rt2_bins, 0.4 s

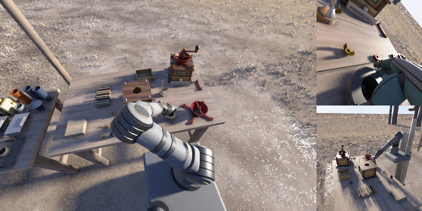R 419 -18 823, 0 0 -100, 50 -87 0, 77, tips 16 3 104, 19 105 96, 4 79 105. Base. Head -11 54. Camera 11 145 1526, 57 -12 -81, -20 -98 0

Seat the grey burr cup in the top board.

0 150 132 172 128 128 128 59 128 128 128 128 128 128 128 135 129 128 128 128 128 128
